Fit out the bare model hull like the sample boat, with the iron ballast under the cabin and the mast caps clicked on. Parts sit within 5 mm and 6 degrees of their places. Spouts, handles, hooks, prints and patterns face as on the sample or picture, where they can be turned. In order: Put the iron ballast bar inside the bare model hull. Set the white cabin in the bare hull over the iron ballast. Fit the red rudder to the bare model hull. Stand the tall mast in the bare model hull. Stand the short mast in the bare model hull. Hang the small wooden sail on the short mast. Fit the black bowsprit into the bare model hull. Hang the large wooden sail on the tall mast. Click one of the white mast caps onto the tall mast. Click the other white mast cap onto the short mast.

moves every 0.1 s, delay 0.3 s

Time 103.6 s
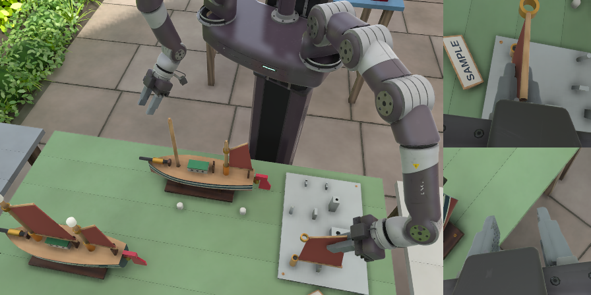C552 R434714462451579462439500579047e453601478 L571712337437577511518500598007e594622380

L489464510
L480464518
L471465525
L467467529
L466468530
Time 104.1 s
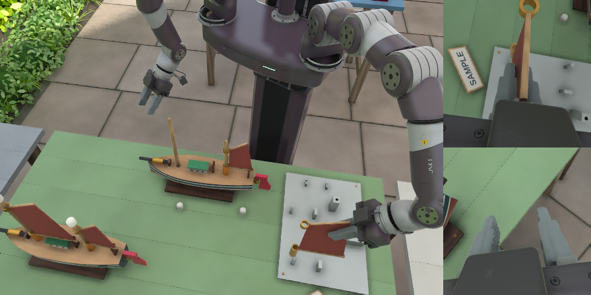C552 R434714462451579462439500579047e453601478 L567696340437577511518500598007e592606382

L466470531
L465470531
L465470531
L465470530
L464470531
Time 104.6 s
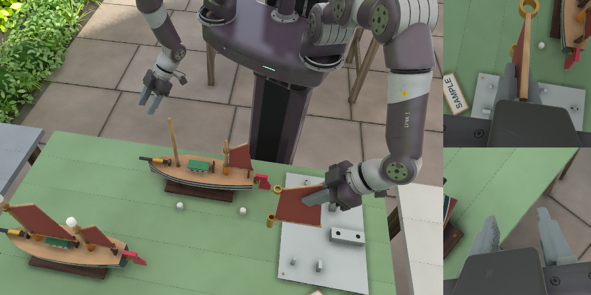C552 R434714462451579462439500579047e453601478 L549679355437577511517500598007e582583392

L465471531
L465471531
L465471530
L465471530
L465472531
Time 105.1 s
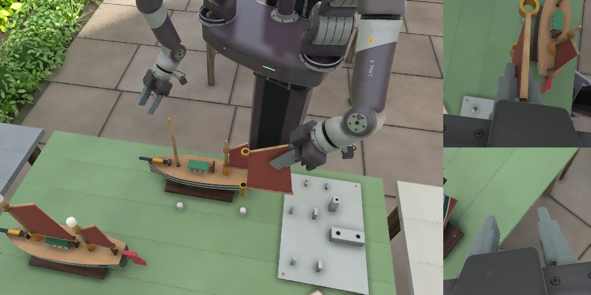C552 R434714462451579462439500579047e453601478 L530664371437577511518500598007e571567407

L465472530
L465472531
L465472531
L465472531
L465473530
